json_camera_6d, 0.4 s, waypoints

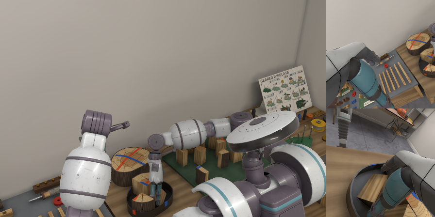R -29 416 1850, 0 85 52, -9 52 -85, 117, tips 21 -11 153, 30 127 154, 6 127 154. L -244 182 1352, 1 86 52, 52 44 -74, 119, tips 21 14 152, 30 -130 154, 6 -130 154. Base. Camera 1368, -1 -86 -52
{"right": {"position": [-0.029, 0.416, 1.850], "rotation": [0.996, 0.050, -0.074, -0.089, 0.520, -0.850], "gripper": 0.117, "thumb": [0.021, -0.011, 0.153], "index": [0.030, 0.127, 0.154], "middle": [0.006, 0.127, 0.154]}, "left": {"position": [-0.244, 0.182, 1.352], "rotation": [0.855, -0.276, 0.440, 0.519, 0.435, -0.735], "gripper": 0.119, "thumb": [0.021, 0.014, 0.152], "index": [0.030, -0.130, 0.154], "middle": [0.006, -0.130, 0.154]}, "base": [0.000, 0.000, 0.000]}

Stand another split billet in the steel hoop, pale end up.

{"right": {"position": [-0.019, 0.424, 1.847], "rotation": [0.958, 0.276, -0.080, -0.218, 0.516, -0.828], "gripper": 0.117, "thumb": [0.021, -0.011, 0.153], "index": [0.030, 0.127, 0.154], "middle": [0.006, 0.127, 0.154]}, "left": {"position": [-0.244, 0.182, 1.352], "rotation": [0.855, -0.276, 0.440, 0.519, 0.435, -0.735], "gripper": 0.119, "thumb": [0.021, 0.014, 0.152], "index": [0.030, -0.130, 0.154], "middle": [0.006, -0.130, 0.154]}, "base": [0.000, 0.000, 0.000]}
